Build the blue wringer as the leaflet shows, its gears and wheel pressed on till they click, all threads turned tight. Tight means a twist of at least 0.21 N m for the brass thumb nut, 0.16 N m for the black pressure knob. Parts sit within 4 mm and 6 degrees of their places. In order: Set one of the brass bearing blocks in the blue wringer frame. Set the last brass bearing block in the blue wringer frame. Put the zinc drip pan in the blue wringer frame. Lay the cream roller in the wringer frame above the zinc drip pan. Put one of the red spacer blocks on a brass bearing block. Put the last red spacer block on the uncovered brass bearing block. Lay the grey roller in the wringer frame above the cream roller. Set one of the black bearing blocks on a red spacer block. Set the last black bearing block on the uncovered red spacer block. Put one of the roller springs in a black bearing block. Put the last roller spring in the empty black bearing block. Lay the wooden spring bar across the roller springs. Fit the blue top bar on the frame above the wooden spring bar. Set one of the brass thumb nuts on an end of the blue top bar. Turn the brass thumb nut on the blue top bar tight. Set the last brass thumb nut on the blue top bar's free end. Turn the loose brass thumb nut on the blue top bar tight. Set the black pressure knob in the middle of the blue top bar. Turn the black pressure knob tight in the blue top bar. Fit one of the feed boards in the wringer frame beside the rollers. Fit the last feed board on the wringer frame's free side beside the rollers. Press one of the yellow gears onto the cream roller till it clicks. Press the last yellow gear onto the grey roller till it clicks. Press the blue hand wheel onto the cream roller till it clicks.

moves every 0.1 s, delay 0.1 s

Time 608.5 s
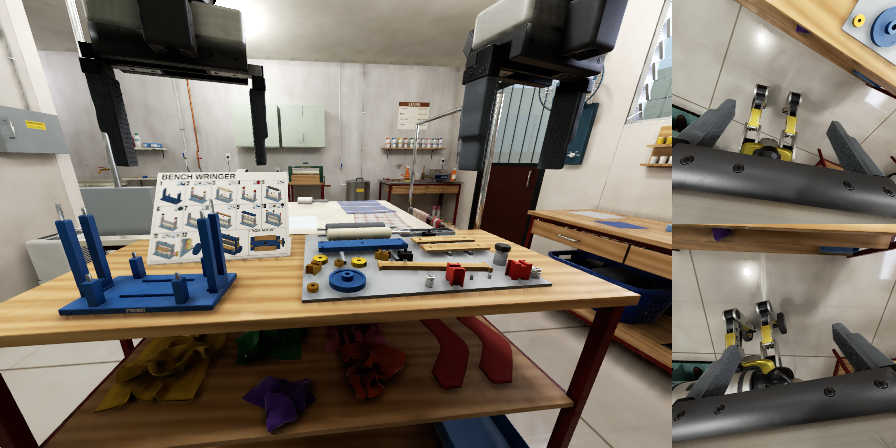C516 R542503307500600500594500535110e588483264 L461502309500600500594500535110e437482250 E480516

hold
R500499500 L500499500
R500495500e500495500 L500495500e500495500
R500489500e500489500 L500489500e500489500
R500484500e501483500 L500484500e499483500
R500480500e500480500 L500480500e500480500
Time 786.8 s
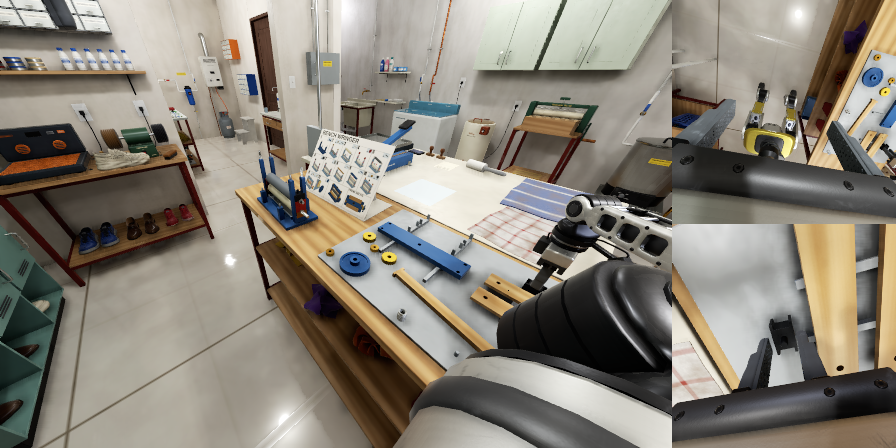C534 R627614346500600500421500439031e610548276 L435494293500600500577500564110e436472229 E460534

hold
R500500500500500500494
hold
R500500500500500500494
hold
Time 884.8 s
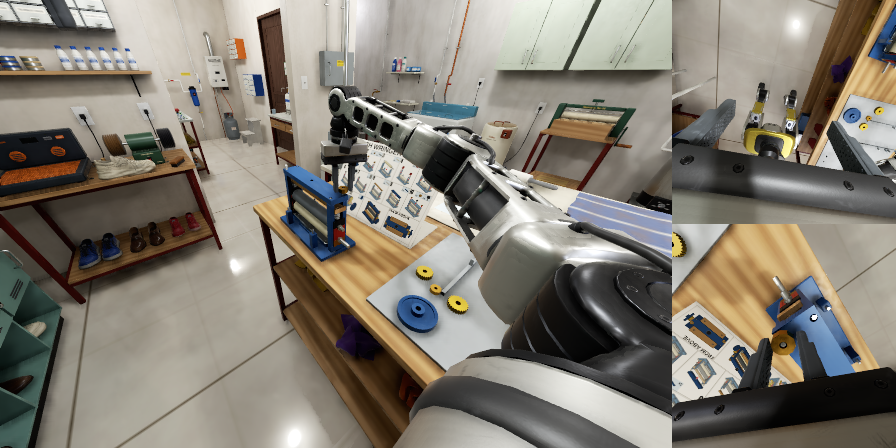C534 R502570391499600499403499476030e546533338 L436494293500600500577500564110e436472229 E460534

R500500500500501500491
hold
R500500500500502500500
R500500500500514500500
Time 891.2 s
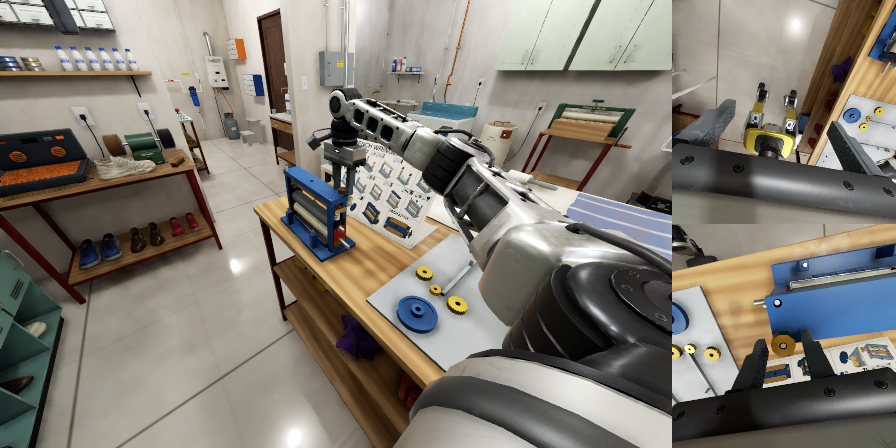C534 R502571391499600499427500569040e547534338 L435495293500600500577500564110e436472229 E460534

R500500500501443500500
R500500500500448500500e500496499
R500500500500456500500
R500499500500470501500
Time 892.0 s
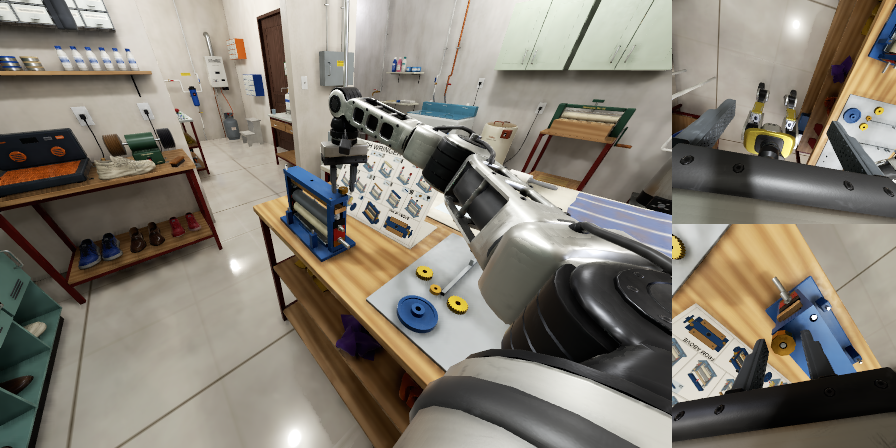C534 R502571391499600499402499478040e546533338 L435494293500600500577500564110e436472229 E460534

hold
R500500500500500500491
hold
R500500500500500500491
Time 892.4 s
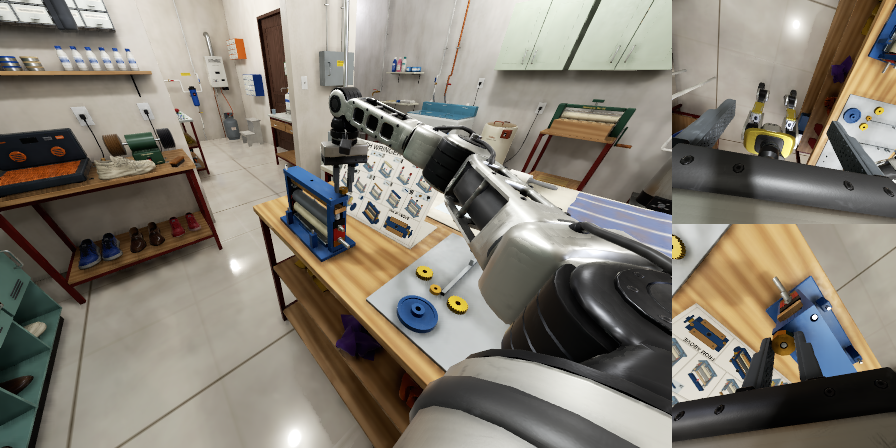C534 R502571391499600499402499478025e546533338 L436494293500600500577500564110e436472229 E460534

hold
R500500500500508500500
R500500500500522500500
R499500500500536499500
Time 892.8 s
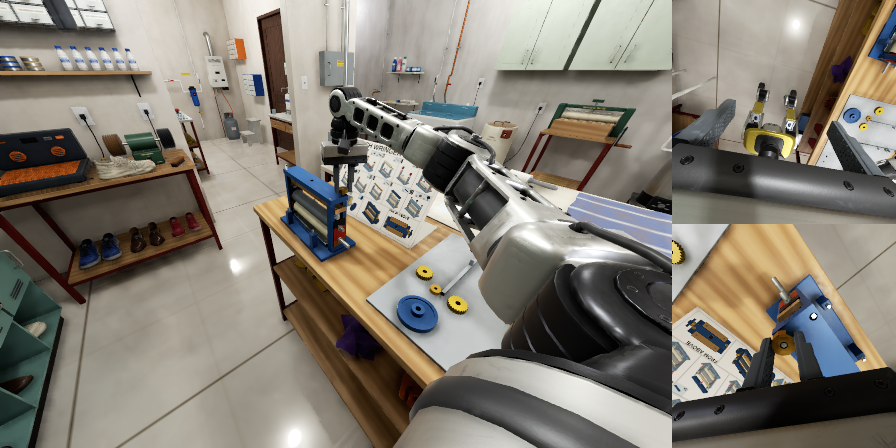C534 R502571391499600499401499486025e546533338 L435494293500600500577500564110e436472229 E460534

R499500500500548499500
R499500500500554499500e500499499
R499500500500556499500
R499500500500557499500
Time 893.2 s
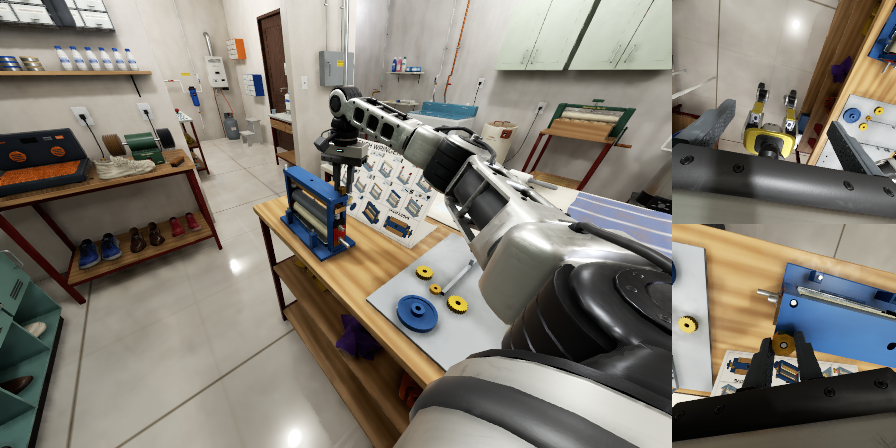C534 R502570391499600500416499554025e547533338 L435494293500600500577500564110e436472229 E460534

R499500500499557500500
R499500500499557500500
R499500500499557499500
R499500500499557499500e498498500
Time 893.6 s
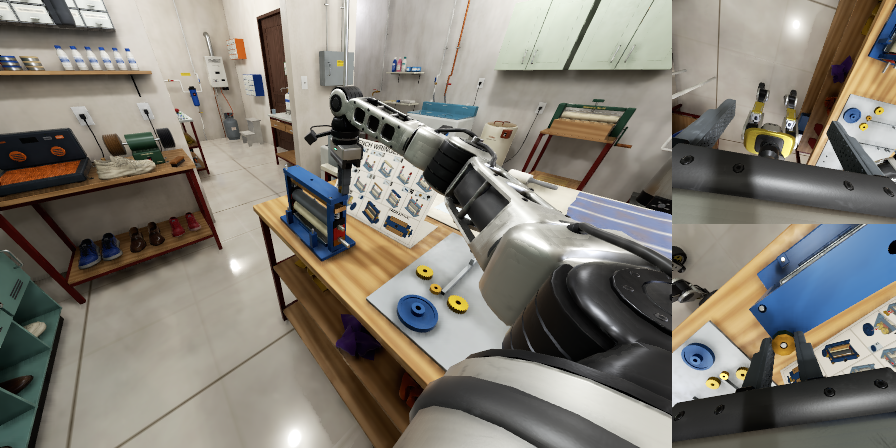C534 R502570391499600500483500599025e547534338 L436494293500600500577500564110e436472229 E460534

R498500501499557500500
R498500501499556500500
R499500501499556500500
R499500501500557500500
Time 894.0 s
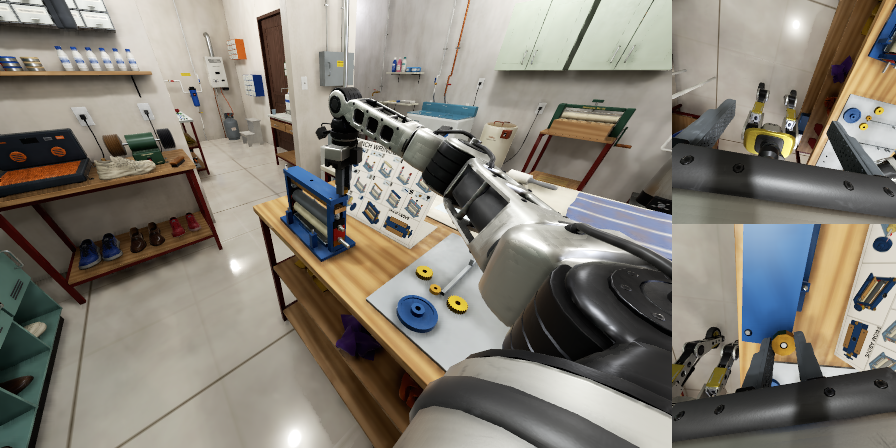C534 R502571391500600500561500579025e546535338 L435494293500600500577500564110e436472229 E460534

R499500501500557500500
R499500501500557500500e498500501
R499500502500557500500
R499500502500557500500
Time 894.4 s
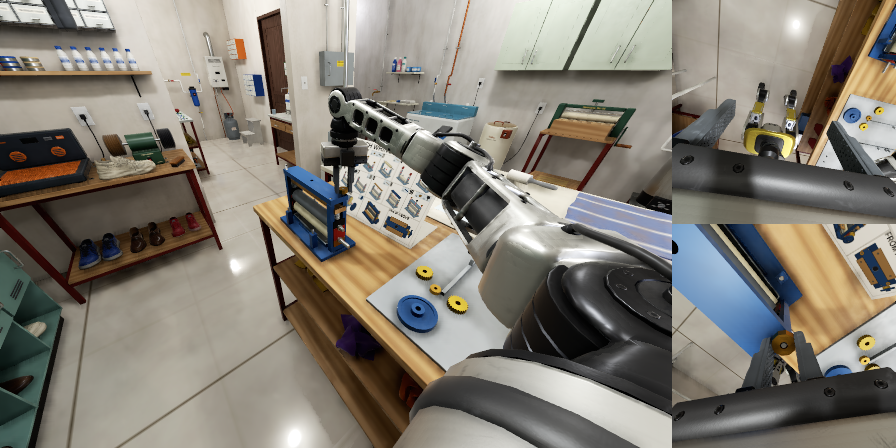C534 R502571391500600500600500509025e546536338 L436494293500600500577500564110e436472229 E460534

R499500502500557500500
R500500502500557500500e498500501
R500500501499557500500
R500500501499557500500
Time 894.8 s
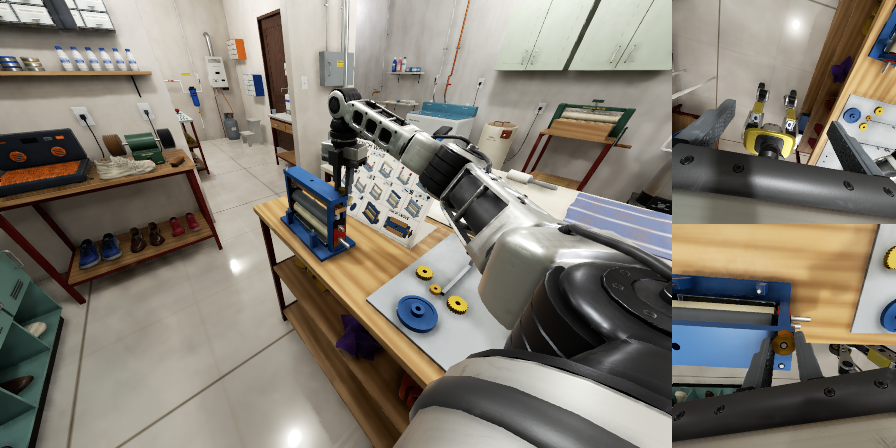C534 R502571391500600500574500432025e546537338 L435494293500600500577500564110e436472229 E460534

R500500501499557499500
R500500501499557499500e497500500
R500500501499557499500
R500500501499552500500
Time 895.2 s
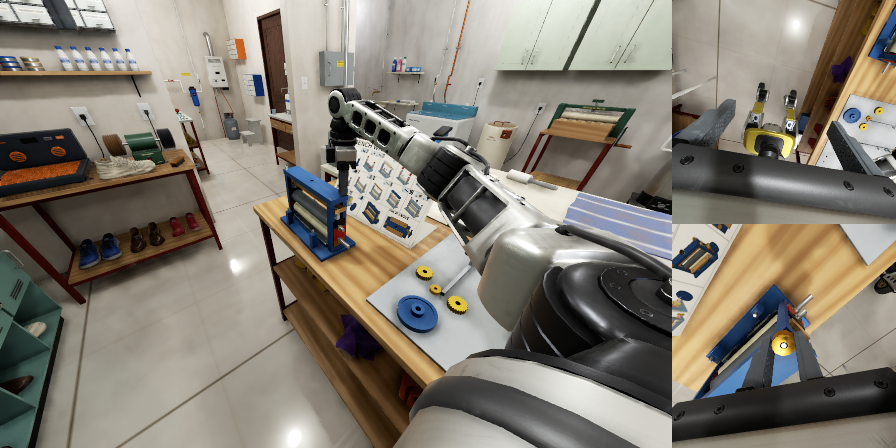C534 R502571391500600500500500400025e545537338 L435494293500600500577500564110e436472229 E460534

R500500501499544500500
R500500500499530500500
R500500500500514500500
R500500500500504500500
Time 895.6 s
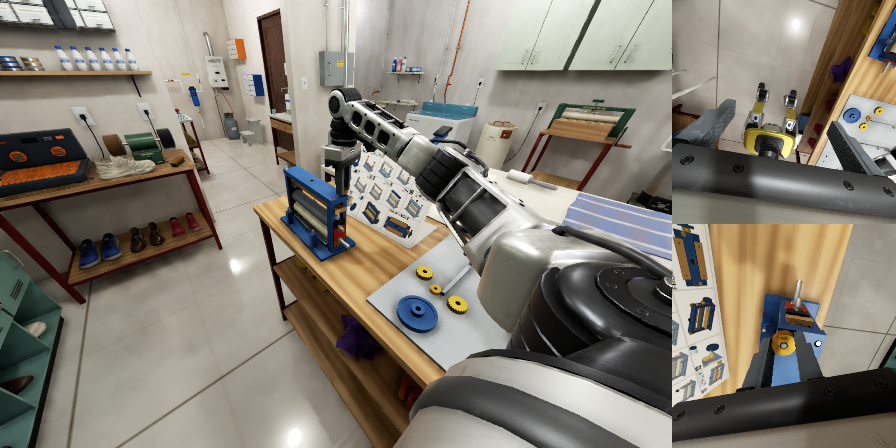C534 R502571391500600500447499415025e545538338 L435494293500600500577500564110e436472229 E460534

hold
hold
R500500500499500500515
hold
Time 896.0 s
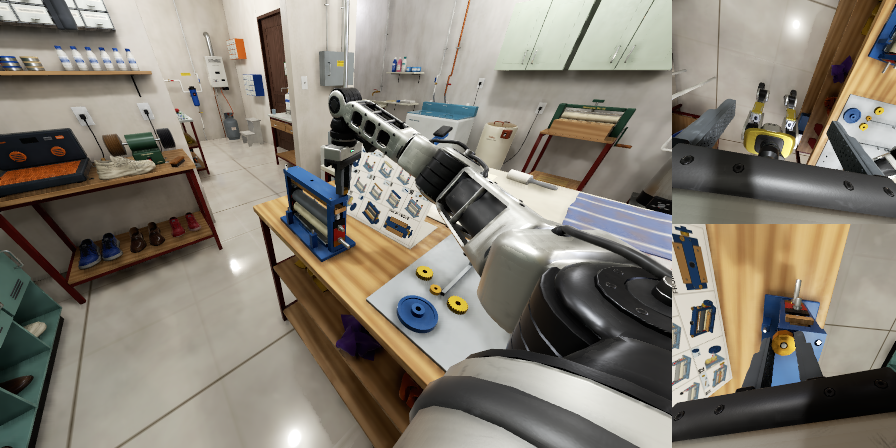C534 R502571391500600500446499416025e545538338 L435494293500600500577500564110e436472229 E460534

R500500500500500500500
hold
R500500500500492500500
R500500500500478500500e502496500
